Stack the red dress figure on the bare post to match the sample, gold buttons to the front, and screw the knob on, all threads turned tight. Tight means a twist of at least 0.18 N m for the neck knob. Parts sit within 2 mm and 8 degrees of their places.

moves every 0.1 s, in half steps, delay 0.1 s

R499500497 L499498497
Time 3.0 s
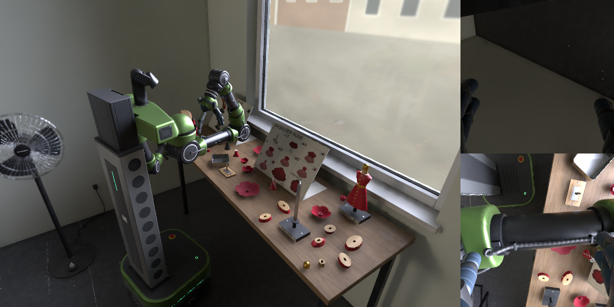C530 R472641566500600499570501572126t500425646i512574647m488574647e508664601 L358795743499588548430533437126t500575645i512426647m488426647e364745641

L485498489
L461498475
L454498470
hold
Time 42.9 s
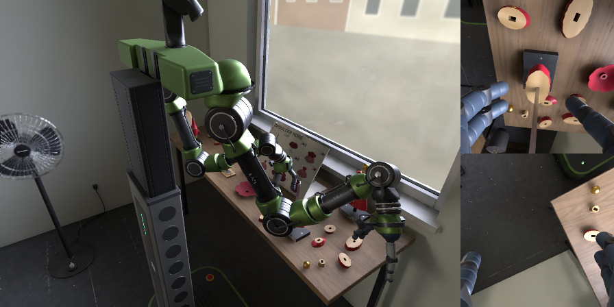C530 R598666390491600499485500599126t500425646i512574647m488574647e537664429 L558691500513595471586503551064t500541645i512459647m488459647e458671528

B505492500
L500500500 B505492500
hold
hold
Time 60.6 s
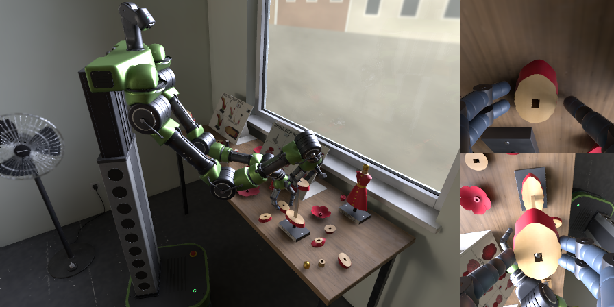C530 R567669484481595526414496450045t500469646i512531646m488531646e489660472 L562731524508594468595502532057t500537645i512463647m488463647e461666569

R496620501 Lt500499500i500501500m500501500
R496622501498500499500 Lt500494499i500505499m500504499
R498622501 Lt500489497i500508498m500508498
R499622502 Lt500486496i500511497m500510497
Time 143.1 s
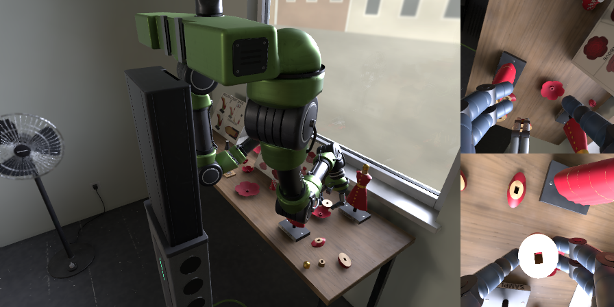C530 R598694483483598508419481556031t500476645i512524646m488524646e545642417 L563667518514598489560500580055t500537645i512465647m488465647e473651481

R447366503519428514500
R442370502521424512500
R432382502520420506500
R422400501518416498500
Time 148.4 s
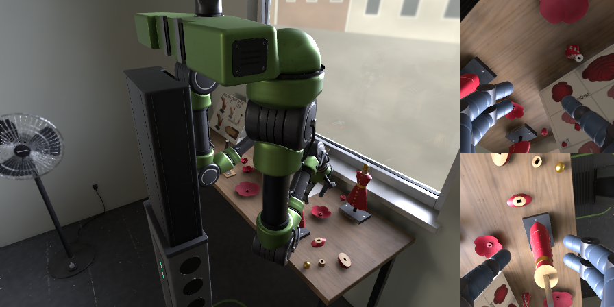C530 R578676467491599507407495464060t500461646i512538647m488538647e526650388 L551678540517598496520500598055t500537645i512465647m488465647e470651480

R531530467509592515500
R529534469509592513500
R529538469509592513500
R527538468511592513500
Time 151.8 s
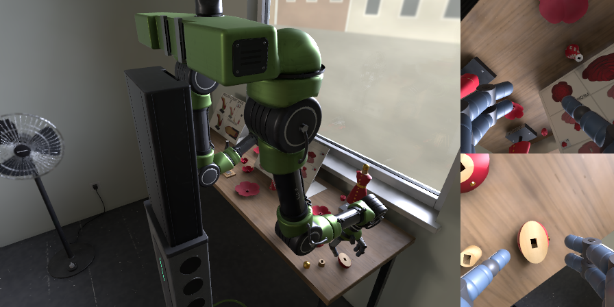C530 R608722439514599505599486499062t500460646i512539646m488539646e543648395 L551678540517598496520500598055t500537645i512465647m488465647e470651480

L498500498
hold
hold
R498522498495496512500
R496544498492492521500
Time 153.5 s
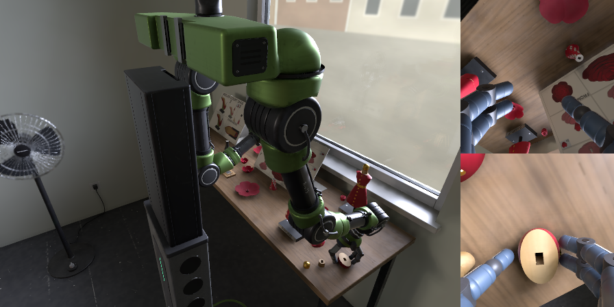C530 R607732439502600501600498505046t500467646i512530647m488530647e554644401 L551678540517598496520500598055t500537645i512465647m488465647e470651480

Rt500506498i500497499m500496499
Rt500512497i500493498m500493498
Rt500515496i500490497m500490497
hold
Rt500514497i500489498m500489498
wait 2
R496490502503492492500
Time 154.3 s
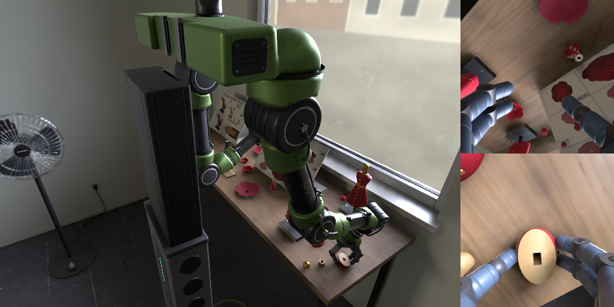C530 R607732439502600501600498505041t500469645i512528646m488528646e554644401 L551678540517598496520500598055t500537645i512465647m488465647e470651480

R492478503505482484500
R485460509511464473500
R481444514515448465500
R474434518516432459500
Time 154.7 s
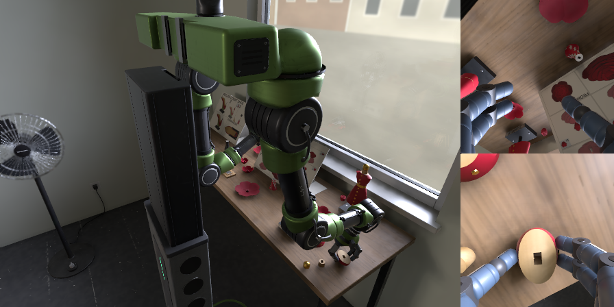C530 R606729441512599505598488517041t500470645i512528647m488528647e548646398 L552678540517598496520500598055t500537645i512465647m488465647e470651480

R472426521514420459500
R470424523510410463500
R469422527507406467500
R469422527503404472500
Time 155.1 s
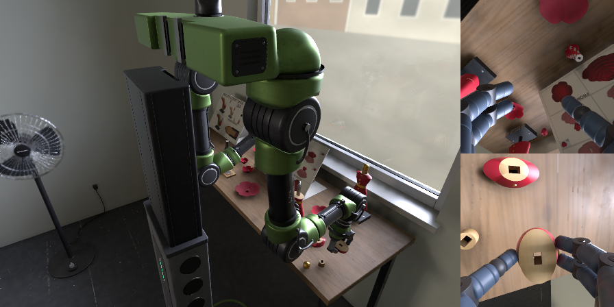C530 R602716445527593523574464557041t500470645i512528647m488528647e533650391 L551678540517598496520500598055t500537645i512465647m488465647e470651480

R469420529498404474500
R467418529494402477500
R465416531492402481500
R465414533490402483500
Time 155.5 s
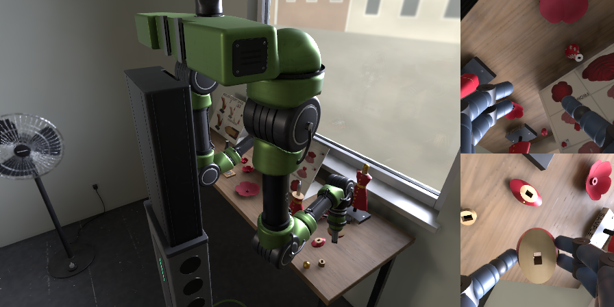C530 R597702450524590537526457587041t500470645i512528647m488528647e526650386 L551678540517598496520500598055t500537645i512465647m488465647e470651480

R465414533487402485500
R465414535487402487500
R463412535487402487500
R462414537487400487500
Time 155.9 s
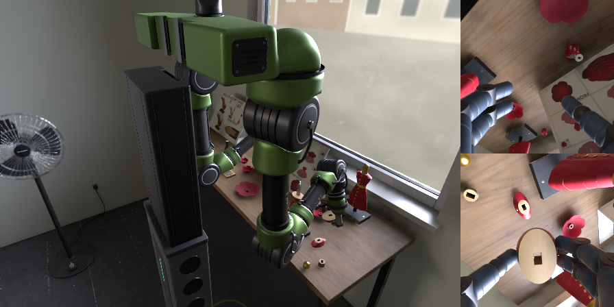C530 R591688457508591540470464588041t500470645i512528647m488528647e526650386 L551678540517598496520500598055t500537645i512465647m488465647e470651480

R460414538487400487500
R460418540487400485500
R460420540489402485500
R458426542489402485500
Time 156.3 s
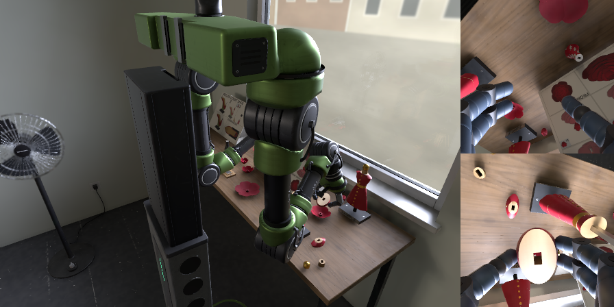C530 R585674464494594534423474558041t500470645i512528647m488528647e528650390 L551678540517598496520500598055t500537645i512465647m488465647e470651480

R456432544489402485500
R455438548490402483500
R453448550488402483500
R449462555484402480500
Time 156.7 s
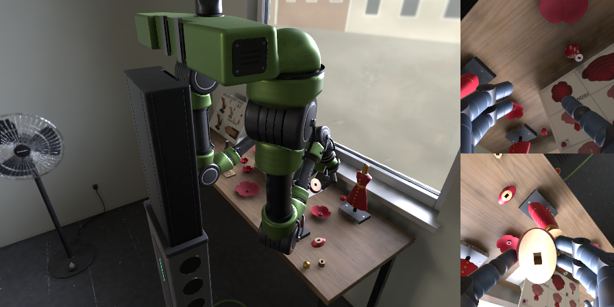C530 R578662472486597521401485507041t500470645i512528647m488528647e531649396 L551678540517598496520500598055t500537645i512465647m488465647e470651480

R446480559480406478500
R448498559480420476500
R455510552482436478500i500489497m500488497
R469514533487460485500
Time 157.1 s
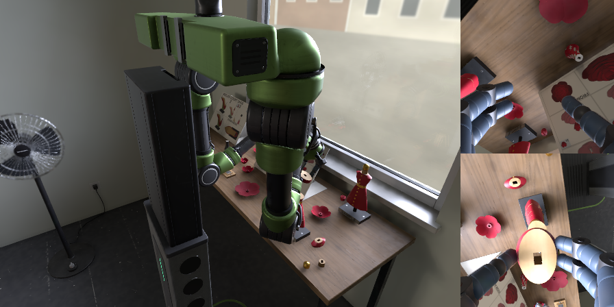C530 R569659481492600503410494457041t500470645i512528647m488528647e531648403 L551678540517598496520500598055t500537645i512465647m488465647e470651480

hold
R494502503
hold
R498498496502500500500
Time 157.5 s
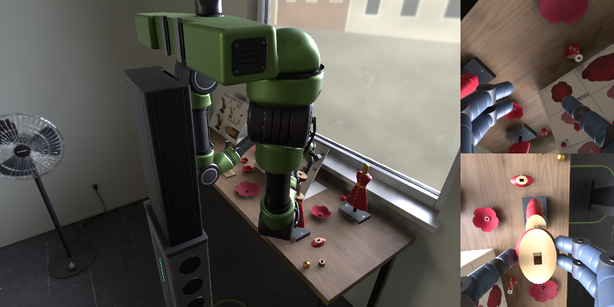C530 R567661485497600498416497446041t500470645i512528647m488528647e530648406 L551678540517598496520500598055t500537645i512465647m488465647e470651480

hold
hold
hold
hold
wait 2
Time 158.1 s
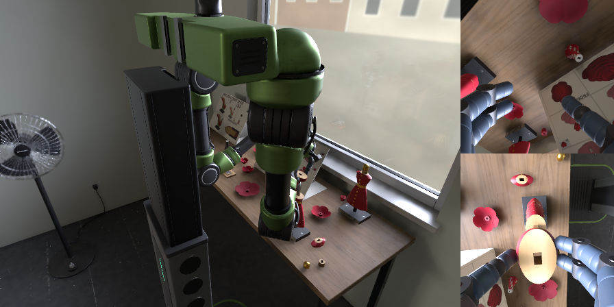C530 R567661485497600499416497446041t500470645i512528647m488528647e530648405 L551678540517598496520500598055t500537645i512465647m488465647e470651480

R498498496
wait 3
R500506498498500500500
R500514498496500498500
R500524498
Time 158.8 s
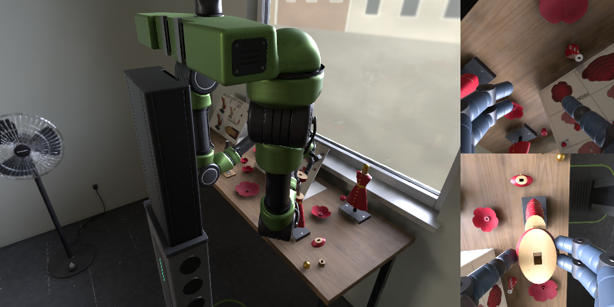C530 R567661484497600498416497446041t500470645i512528647m488528647e530648405 L551678540517598496520500598055t500537645i512465647m488465647e470651480

R498530498
R498534498500500500500
R498538498
R498550498
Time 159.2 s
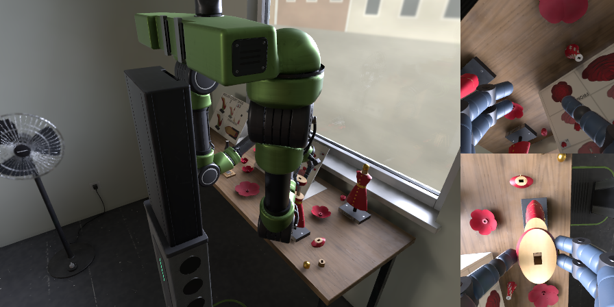C530 R567667484498600497416496446041t500470645i512528647m488528647e530648404 L551678540517598496520500598055t500537645i512465647m488465647e470651480

R500560498
R500566498
R498566498
R498552498
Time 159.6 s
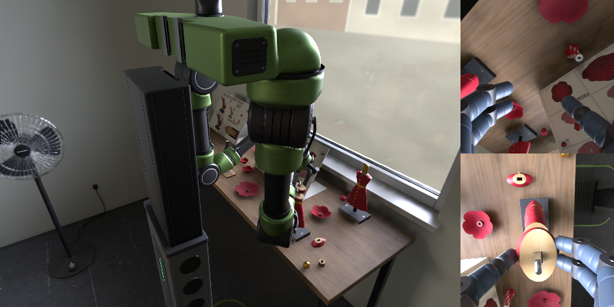C530 R567676484498600497416496446040t500470645i512527646m488527646e529649400 L551678540517598496520500598055t500537645i512465647m488465647e470651480

R498536498
hold
hold
hold
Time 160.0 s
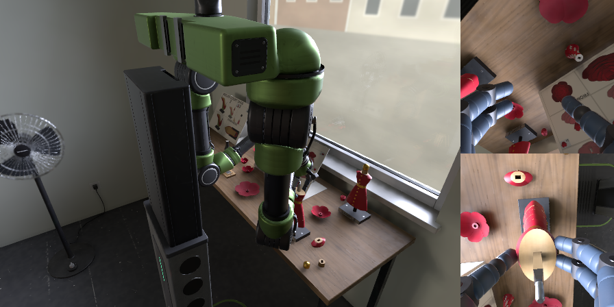C530 R567681484497600497416496446040t500470645i512527646m488527646e528649398 L551678540517598496520500598055t500537645i512465647m488465647e470651480

Rt500510498i500492498m500493498
Rt500503500i500497500m500497500
Rt500499500i500501500m500501500
Rt500498500i500502500m500502500
Rt500497500i500503500m500503500
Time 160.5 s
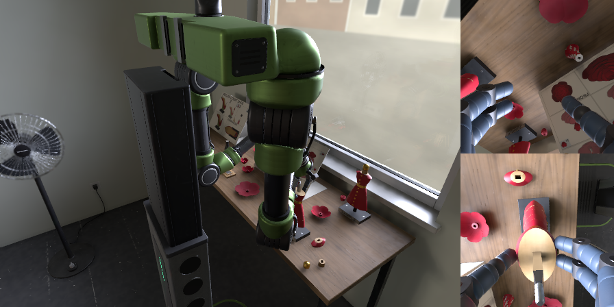C530 R567682484497600497416496446043t500468645i512528646m488528646e528649398 L551678540517598496520500598055t500537645i512465647m488465647e470651480

Ri500503500
hold
Ri500502500m500503500
R500496496t500497500i500505500m500506500 L503500494500498502500m500501500
R512482479t500496500i500506500m500507500 L518508478497494508500t500496499i500503499m500504499
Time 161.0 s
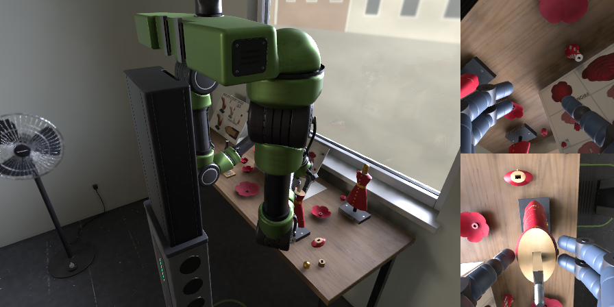C530 R567682484498600497416496446048t500466645i512532646m488531646e528649398 L551678540517598496520500598055t500537645i512465647m488465647e470651480

R528464456 L542518458494490518500t500498500i500502500m500502500
R547440426 L569530434491484527500t500495499i500504499m500504499
R561426405t500504500i500496500m500496500 L586538416490478537500t500500501i500501500m500499500
R570444398502506500500t500505500 L595542407492476539500m500499500
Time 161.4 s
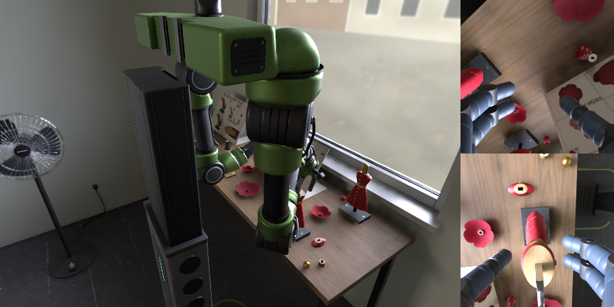C530 R572675477498600497416497446057t500462645i512537646m488537646e528650395 L558682533506600494514505599049t500533645i512467646m488468646e476650483

R572478400502512500500t500505500 L596542403494474540500
R572514402504518502500t500505500i500495500m500496500 L587540406496476538500
R574536403506522503500t500504500m500496500 L579538409499478534500
R574550401508526503500i500496500m500496500 L571536412501480530500
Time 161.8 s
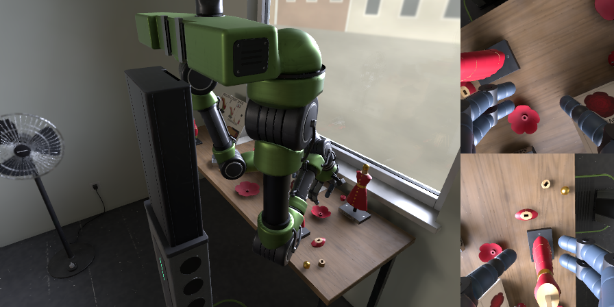C530 R584672460496600499412497452046t500468645i512531646m488532646e526650388 L574690517484598490497509600051t500535646i512467646m488467646e496647486

R574558403508528501500t500503499i500498500m500499500 L565536412504482526500
R574562403510528501500t500507498i500495499m500495499 L558536413506484523500
R573564405510528501500t500502500i500499500m500499500 L553536413508486519500
R573564405510528499500t500506499i500495499m500495499 L547536410511486513500
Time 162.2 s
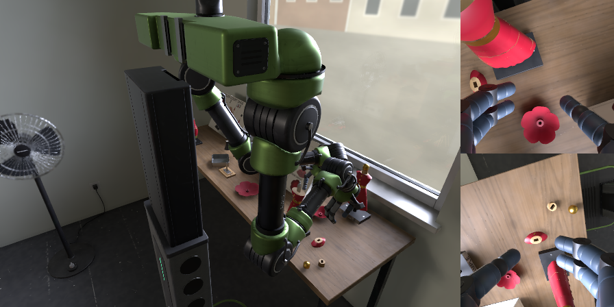C530 R597682443495600506406497467037t500474644i512527646m488528646e521650381 L584696502470595491485505599051t500535646i512467646m488467646e515639484

R573564407510528499500t500497501i500501501m500500501 L541538405513484507500
R571566406510528499500 L532546397514476497500
R571564408510528499500m500502501 L525554388517470486500
R562558418508526497500 L509568386515464467500
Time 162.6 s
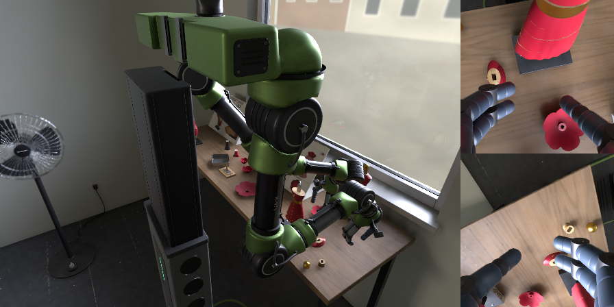C530 R609693427496599513402498483038t500472645i512527647m488527646e517650380 L591703485467594495474496597051t500535646i512467646m488467646e529630477

R550546434506522497500 L496580391515464453500
R530528459 L480584414509466451500
L476574437504470456500
L479548466501480470500
